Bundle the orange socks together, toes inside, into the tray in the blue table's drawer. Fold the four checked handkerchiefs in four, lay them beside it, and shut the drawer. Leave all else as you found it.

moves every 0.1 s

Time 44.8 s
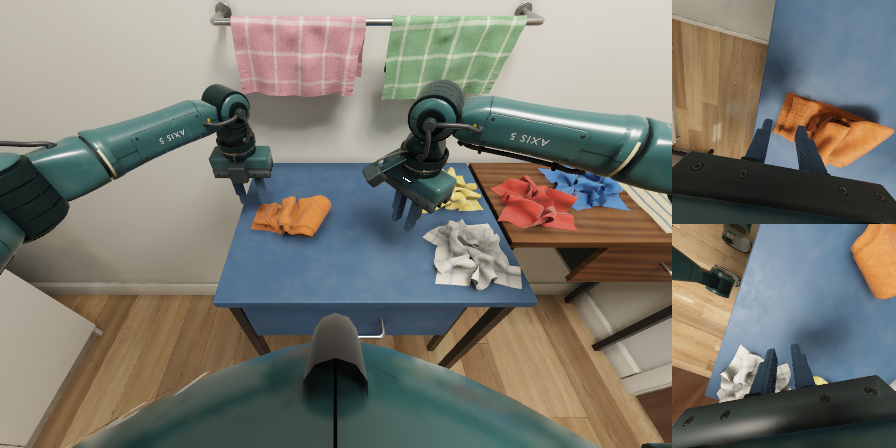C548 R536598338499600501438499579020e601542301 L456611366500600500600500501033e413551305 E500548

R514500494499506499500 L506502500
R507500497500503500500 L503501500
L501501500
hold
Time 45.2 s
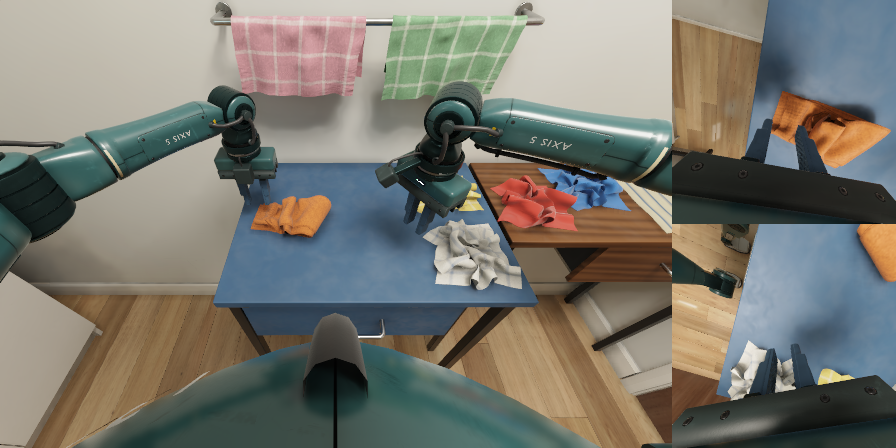C548 R540598336499600500443499582020e605542299 L457611366500600500600500501033e414551306 E500548

hold
L501502500500501500497
L502506500
L502511500500502499500
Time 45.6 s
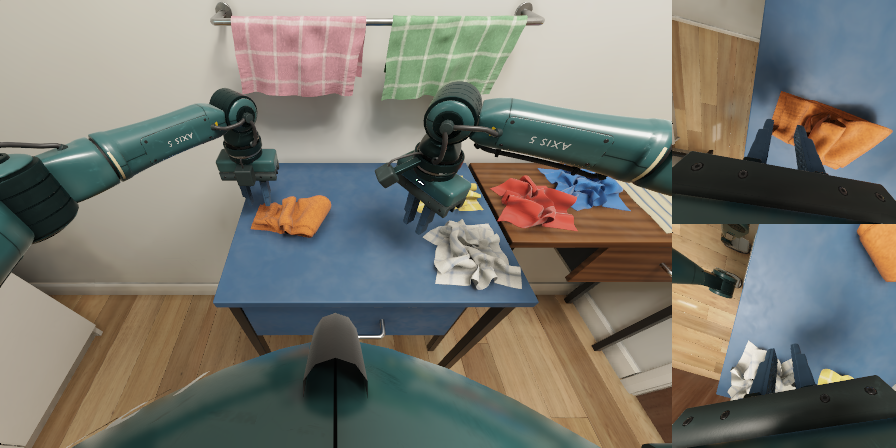C548 R540598337499600500443499582020e605542299 L458613366500600500600500500030e414552306 E500548

L502514501500503499500
L502516501500503500500
L502516500
L501513500500501500500
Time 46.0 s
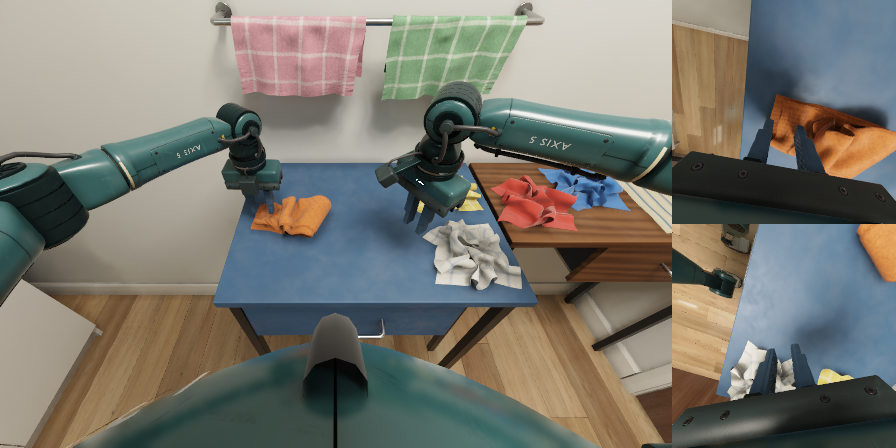C548 R540598337499600500443499582020e605542299 L459619366500600500600500496030e416555306 E500548

L500508500500501500500
hold
L500501500
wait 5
L500501500
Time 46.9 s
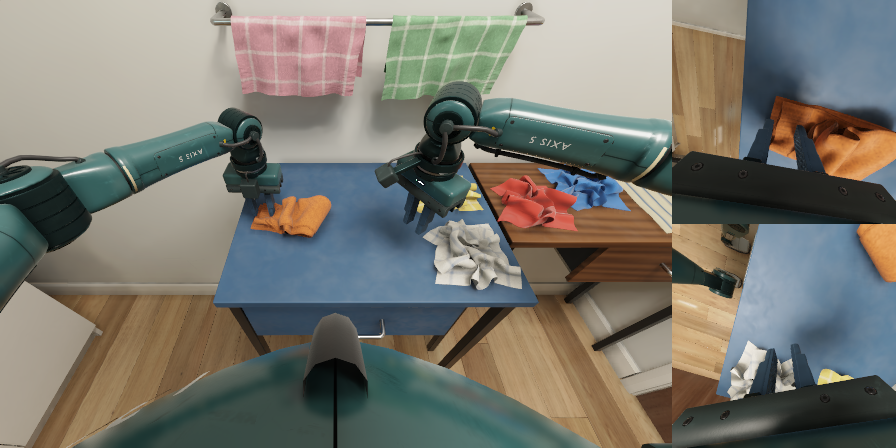C548 R540598337499600500443499582020e605542299 L459621366500600500600500495030e416556306 E500548

L500502500
L500503500
L501503500
L501504500
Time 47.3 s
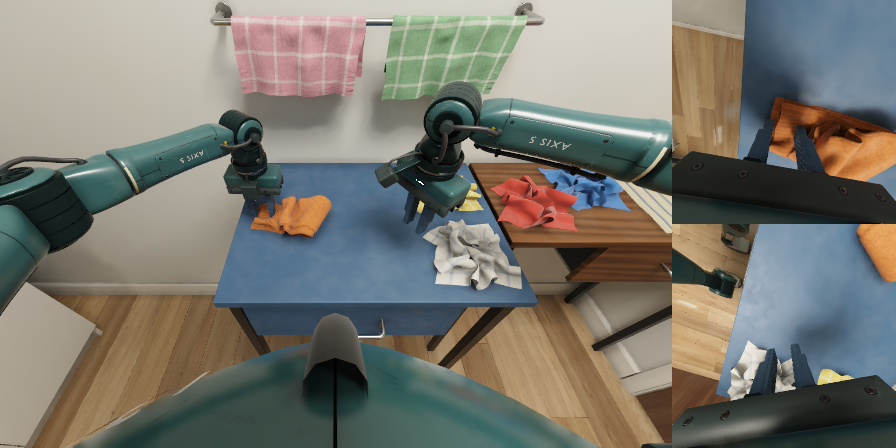C548 R540598337499600500443499582020e605542299 L459622366500600500600500495030e416556306 E500548

L500504500
L500504500
L500504500
hold
L500504500500500500500
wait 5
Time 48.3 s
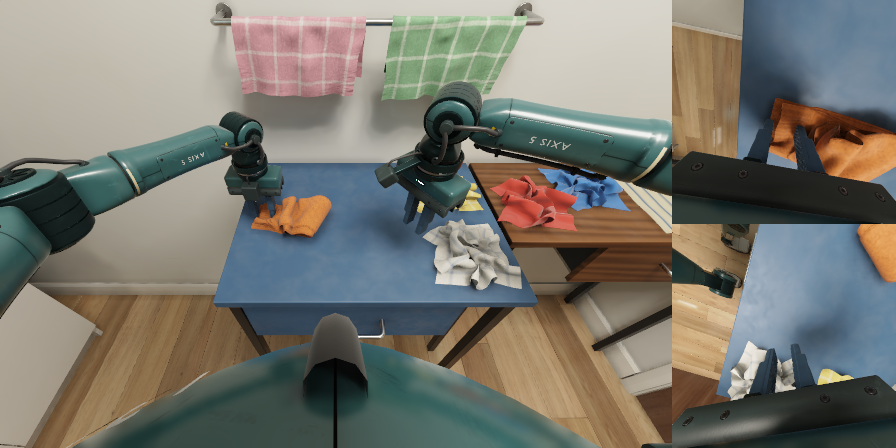C548 R540598337499600500443499582020e605542299 L459622367501600500600499495030e417556306 E500548

L499504499500500500490
L499504499500500500490
L499504499500500501490
L499504499499500501490
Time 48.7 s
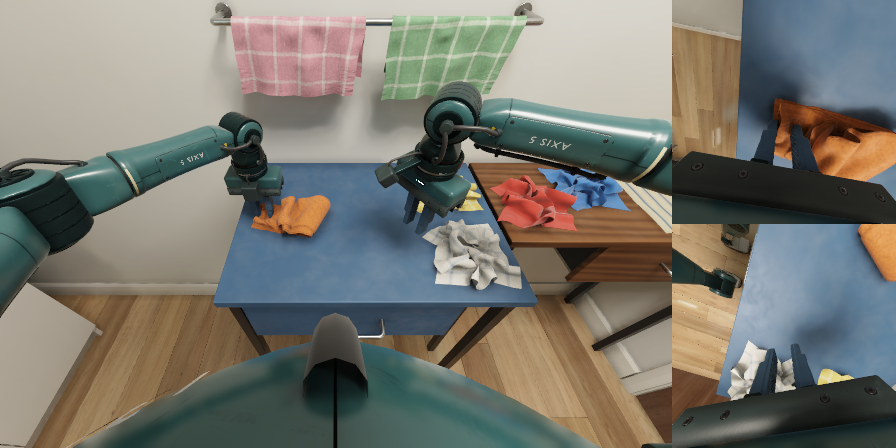C548 R539598337499600500443499582020e605542299 L459622367501600501600499495018e416556306 E500548

L499504500499500501491
L498504500500500500495
L498504499500500500495
L498504499
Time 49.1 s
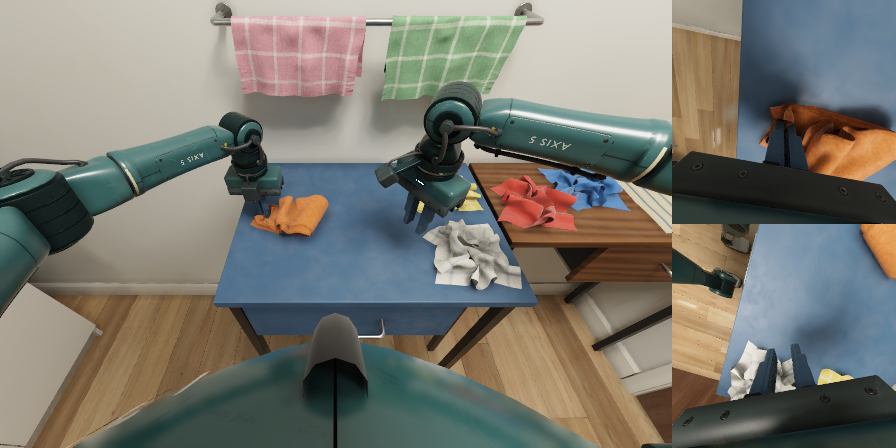C548 R540598337499600500443499582020e605542299 L459622367501600501600499495004e416556306 E500548

hold
hold
L499504499499499501490
hold
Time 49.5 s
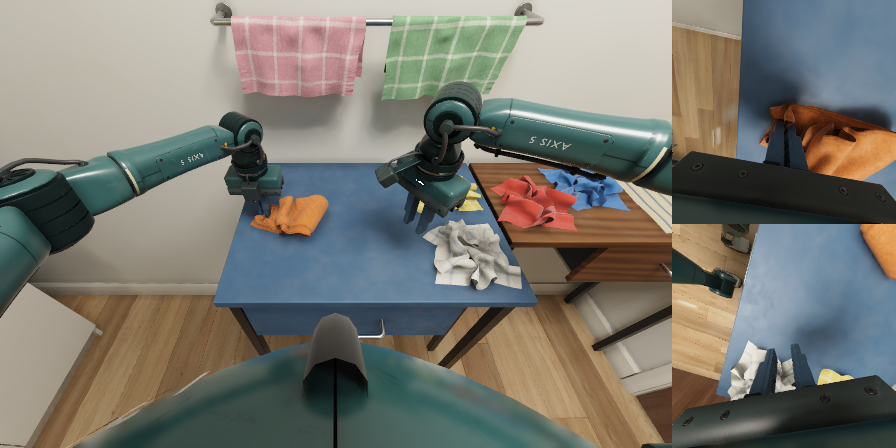C548 R539598337499600500443499582020e605542299 L459622367501600500600499495003e416557306 E500548

L499504499500500501500
hold
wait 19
L499500500
L499498499
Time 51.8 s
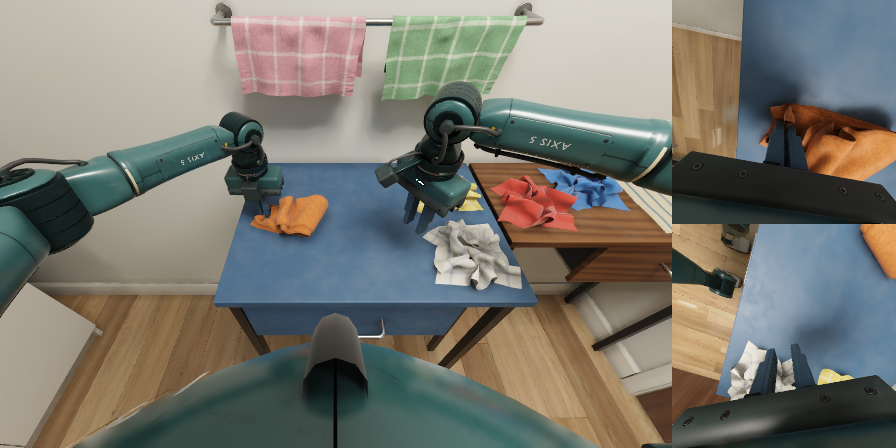C548 R539598337499600500443499582020e605542299 L459622367500600501600500495003e416556306 E500548

L500493499499500500500
L501487499499500500500
L503482500
L505480500500500501500
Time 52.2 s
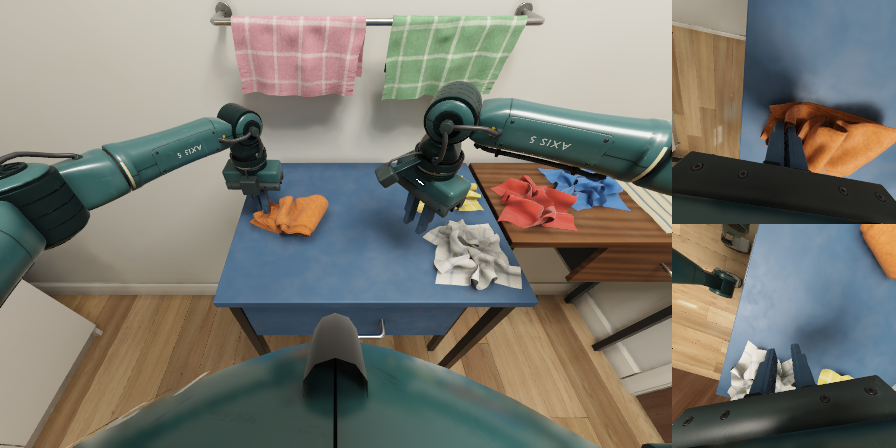C548 R540598337499600500443499582020e605542299 L459618366500600500600500495003e416554306 E500548

L507480499
L510480499499501502500
L513480499499501503500
L515482499500501504500
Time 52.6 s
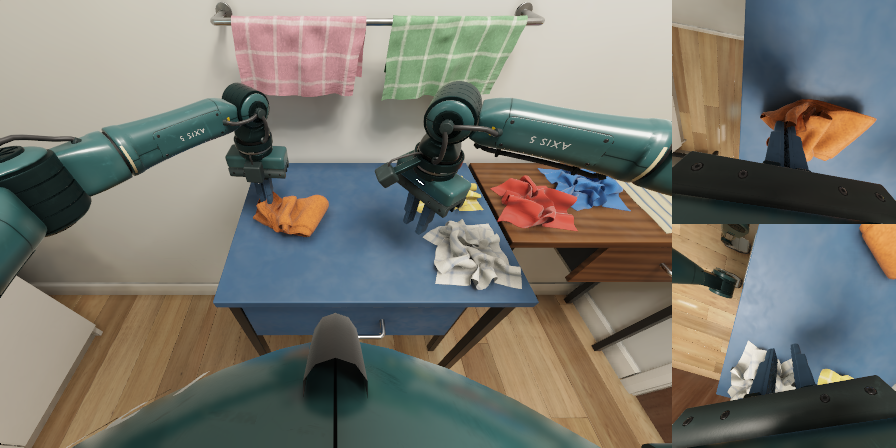C548 R540598337499600500443499582020e605542299 L463609366498600499600502494003e419550308 E500548

L516488498500501504500
L518492498500501504500
L520495498500502504500
L522497498500502504500
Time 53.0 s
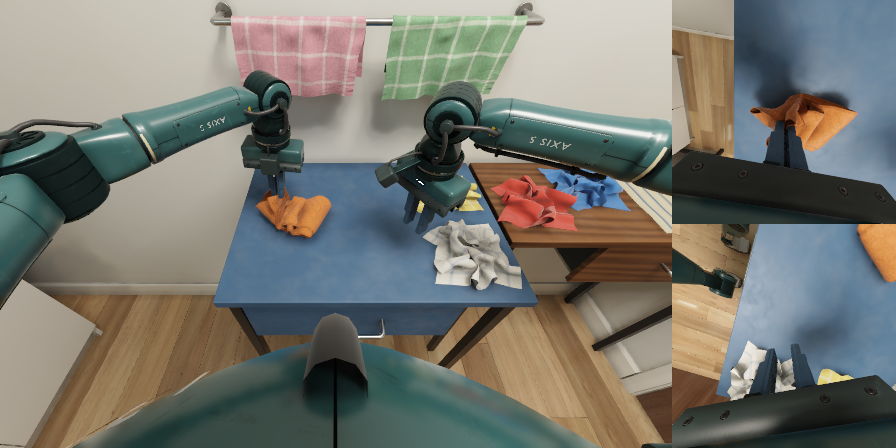C548 R540598337499600500443499582020e605542299 L471605365492600499599508492003e425548310 E500548

L522499498500502505500
L522500498500502506500
L521502498500503506500
L519506498500503506500
